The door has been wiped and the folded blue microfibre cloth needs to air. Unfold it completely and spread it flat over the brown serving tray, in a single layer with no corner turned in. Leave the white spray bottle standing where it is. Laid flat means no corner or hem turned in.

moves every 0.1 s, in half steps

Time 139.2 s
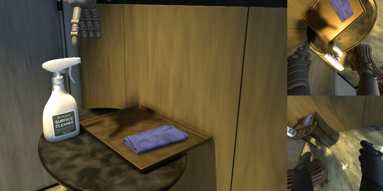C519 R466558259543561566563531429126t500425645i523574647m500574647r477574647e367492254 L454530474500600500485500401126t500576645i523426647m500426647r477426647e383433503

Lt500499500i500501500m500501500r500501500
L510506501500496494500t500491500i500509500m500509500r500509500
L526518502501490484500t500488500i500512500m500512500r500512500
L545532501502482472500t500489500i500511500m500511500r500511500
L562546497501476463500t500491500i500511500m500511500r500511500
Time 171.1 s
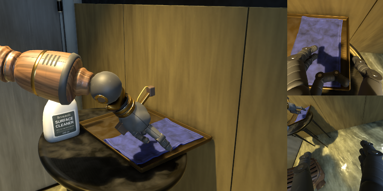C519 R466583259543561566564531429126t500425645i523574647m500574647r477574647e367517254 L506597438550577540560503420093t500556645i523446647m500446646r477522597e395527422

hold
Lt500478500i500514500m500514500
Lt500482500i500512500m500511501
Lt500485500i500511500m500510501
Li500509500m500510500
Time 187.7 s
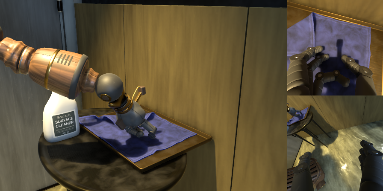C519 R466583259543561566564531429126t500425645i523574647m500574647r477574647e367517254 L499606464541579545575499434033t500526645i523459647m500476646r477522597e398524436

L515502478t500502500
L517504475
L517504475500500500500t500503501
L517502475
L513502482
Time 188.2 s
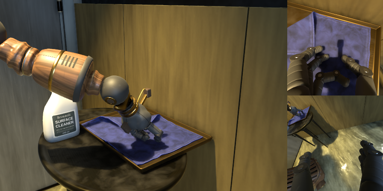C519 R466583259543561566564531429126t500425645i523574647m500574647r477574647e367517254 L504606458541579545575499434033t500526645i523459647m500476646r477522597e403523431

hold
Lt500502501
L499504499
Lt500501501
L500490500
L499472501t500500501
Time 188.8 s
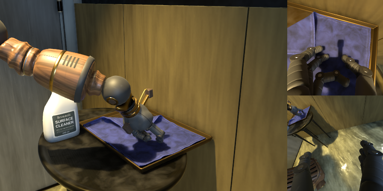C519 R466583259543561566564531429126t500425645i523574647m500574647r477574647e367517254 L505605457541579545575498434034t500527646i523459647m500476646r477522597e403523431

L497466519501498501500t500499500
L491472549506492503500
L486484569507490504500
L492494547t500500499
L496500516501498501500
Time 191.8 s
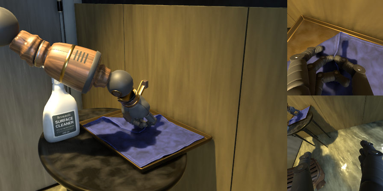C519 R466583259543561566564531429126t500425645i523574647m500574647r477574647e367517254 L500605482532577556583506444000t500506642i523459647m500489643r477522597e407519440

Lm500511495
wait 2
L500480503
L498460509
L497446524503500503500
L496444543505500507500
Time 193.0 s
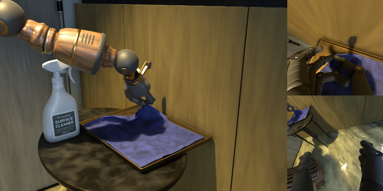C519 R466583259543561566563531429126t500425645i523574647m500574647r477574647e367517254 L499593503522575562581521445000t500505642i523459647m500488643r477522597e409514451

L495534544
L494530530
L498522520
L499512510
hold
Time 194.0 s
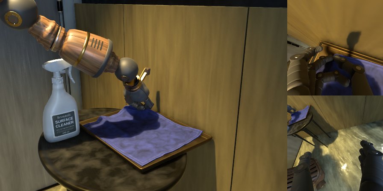C519 R466583259543562566563531429126t500425645i523574647m500574647r477574647e367517254 L498600511522575562581522445000t500505642i523459647m500488643r477522597e417510450

hold
hold
Lt500513503m500489504
Lt500515503m500488504
Lt500515503m500488503
Lt500515502m500490501
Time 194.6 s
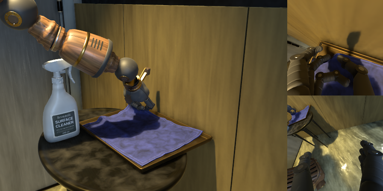C519 R466583259543561566564531429126t500425645i523574647m500574647r477574647e367517254 L498600511522575562581522445020t500516644i523459647m500478646r477522597e417510450

Lm500491500
Lm500493500
hold
hold
Lm500499500
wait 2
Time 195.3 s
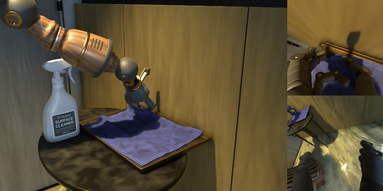C519 R466583259543561566564531429126t500425645i523574647m500574647r477574647e367517254 L498600511522575562581522445039t500526645i523459647m500469647r477522597e417510450

L500484500
L501468499
L501458490
L502454480
L502462474
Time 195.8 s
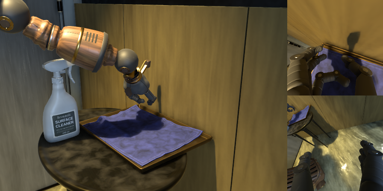C519 R466583259543562566564531429126t500425645i523574647m500574647r477574647e367517254 L498593509522575562581521445039t500526645i523459647m500469647r477522597e409513453

L502474474
L501486484
hold
hold
hold
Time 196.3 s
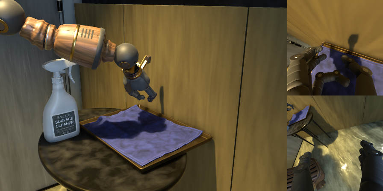C519 R466583259543562566564531429126t500425645i523574647m500574647r477574647e367517254 L498588505522575562581522445039t500526645i523459647m500469647r477522597e407514454

hold
L500506494496494499500
L498516490490486496500
L495524487485482492500
L494526483483480489500
L493528480480478490500
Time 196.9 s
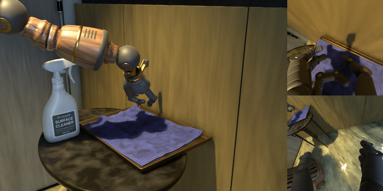C519 R466583259543562566563531429126t500425645i523574647m500574647r477574647e367517254 L497593502518580557588512454039t500526645i523459647m500469647r477522597e409513452

L494528483480476490500
L494528486481478491500
L495528487483480492500
L498528490490488493500
L497528494
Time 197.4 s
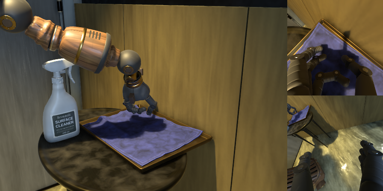C519 R466583259543562566563531429126t500425645i523574647m500574647r477574647e367517254 L496601498516587547596498471039t500526645i523459647m500469647r477522597e413512451

L497524497
L500518500
L500512500
hold
L497502500499500501500
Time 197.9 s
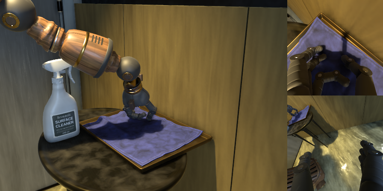C519 R466583259543561566564531429126t500425645i523574647m500574647r477574647e367517254 L496605498516587547596498471039t500526645i523459647m500469647r477522597e416511449

Lt500501500
hold
Lt500502499
hold
L500502500
L507502498500504500500t500500501
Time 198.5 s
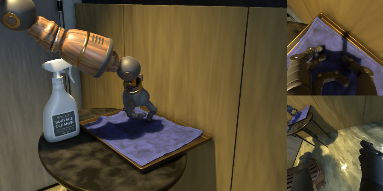C519 R466583259543561566564531429126t500425645i523574647m500574647r477574647e367517254 L496605498516587546596498470040t500527644i523459647m500469646r477522597e416511449

L513502495500508500500
L515502495500508500500
L515502495500508500500t500500501
Lt500501501
L504502498t500502501
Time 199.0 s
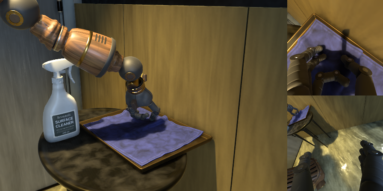C519 R466583259543561566564531429126t500425645i523574647m500574647r477574647e367517254 L499605497519587546594498465038t500524645i523459647m500469647r477522597e419509448

Lt500504501
Lt500506501
L500498500t500507501
L500482500500502500500t500507501
L503464497503506500500t500502500
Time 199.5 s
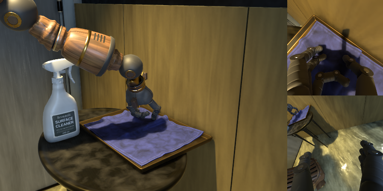C519 R466583259543562566563531429126t500425645i523574647m500574647r477574647e367517254 L500602497519587545593498464044t500530646i523459647m500469647r477522597e417510449

L510456477504512498500t500498500
L522458455507516498500t500496499
L526478451507514498500
L516496471
hold
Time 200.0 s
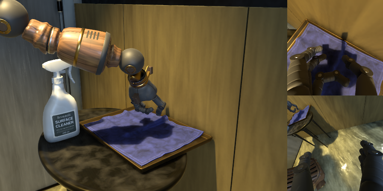C519 R466583259543561566564531429126t500425645i523574647m500574647r477574647e367517254 L504596488525585547589499455041t500527645i523459647m500469647r477522597e411514447

L500500503500502500500t500499500
hold
L499498501500500500500
hold
hold
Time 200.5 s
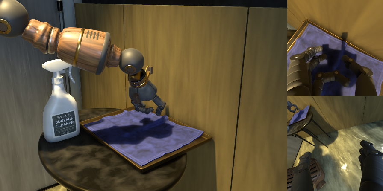C519 R466583259543561566563531429126t500425645i523574647m500574647r477574647e367517254 L504596488525585547589499454040t500526645i523459647m500469647r477522597e411514447

L507500487501504499500
L517500470504508498500
L529502445507514498500
L542504425508518497500
L545514419508520497500
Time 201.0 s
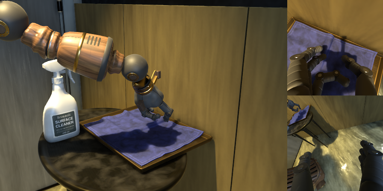C519 R466583259543561566563531429126t500425645i523574647m500574647r477574647e367517254 L512597474533582548583500444040t500526645i523459647m500469647r477522597e414516440

L545522422510520495500
L529534445506514497500
L513544477501506499500
L501534496
hold
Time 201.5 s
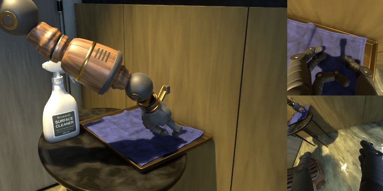C519 R466583259543562566563531429126t500425645i523574647m500574647r477574647e367517254 L518605465538579548578501437039t500526645i523459647m500469647r477522597e424512429

hold
hold
L499504501t500501501
hold
hold
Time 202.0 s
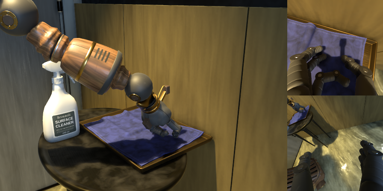C519 R465583259543561566564531429126t500425645i523574647m500574647r477574647e367517254 L518605465539579548578500437039t500525645i523459647m500469647r477522597e424511429

L499502499501502501500t500502501
L500502492501506501500t500503501
L502502486499508501500t500504501
L501502484499508501500
L500504489t500505501
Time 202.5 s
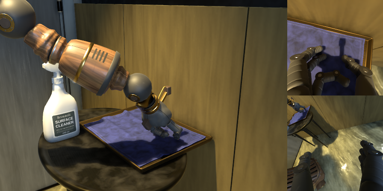C519 R466583259543561566564531429126t500425645i523574647m500574647r477574647e367517254 L518605462541579546574501433040t500526645i523459647m500469647r477522597e423513429

Lt500504500
hold
Lt500502500
L500500500500500500500t500504500i500509500m500502500r500497510
L500486500t500514500i500503500m500493500r500451547
L499468501t500526499i500493500m500485500r500435547
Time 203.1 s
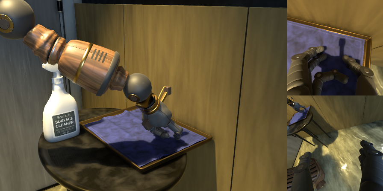C519 R466583259543561566563531429126t500425645i523574647m500574647r477574647e367517254 L519604461541579545574500433044t500530645i523464647m500469647r477516613e421514429

L490454493504502498500t500529499i500482500m500477500r500438534
L481446480507506495500t500526500i500475500m500473500r500449509
L472446472508508491500t500528500i500473500m500472500r500462501
L453448465509510490500t500522500i500478499m500478499r500473500
L434452459511510488500t500514500i500487499m500487499
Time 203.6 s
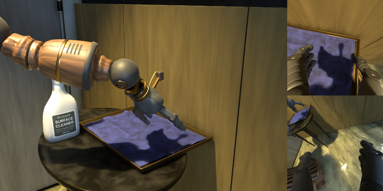C519 R466583259543561566564531429126t500425645i523574647m500574647r477574647e367517254 L512590456548574547570501428121t500569646i523431647m500431647r477435648e402523431

L424454455511510488500r500491499
L419456455511510488500t500502499
L417458457511508488500
L420456457508508488500
L422454455508506488500t500501500
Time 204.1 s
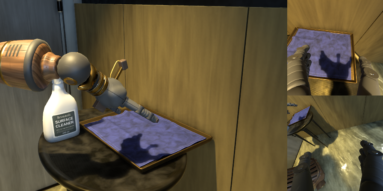C519 R466583259543561566564531429126t500425645i523574647m500574647r477574647e367517254 L491578444560564549563500422126t500575645i523426646m500426646r477426647e372529428

L426454457509506487500
L442460466508506488500
L458470475507504493500
L478484485504502496500
hold
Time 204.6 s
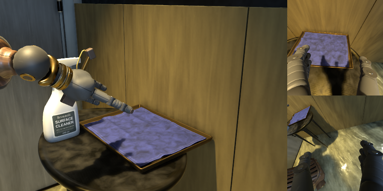C519 R466583259543561566564531429126t500425645i523574647m500574647r477574647e367517254 L477568436567555550560500420126t500576645i523426646m500426646r477426647e354528419

hold
hold
hold
hold
hold
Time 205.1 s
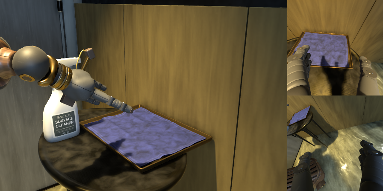C519 R466583259543561566564531429126t500425645i523574647m500574647r477574647e367517254 L477568436567555550560500420126t500575645i523426646m500426646r477426647e354528419

hold
hold
hold
hold
hold
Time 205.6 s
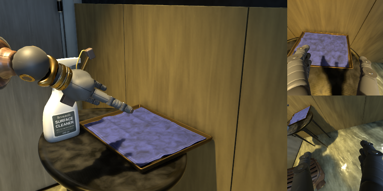C519 R466583259543561566564531429126t500425645i523574647m500574647r477574647e367517254 L477568436567555550560500420126t500575645i523426646m500426646r477426647e354528419

done
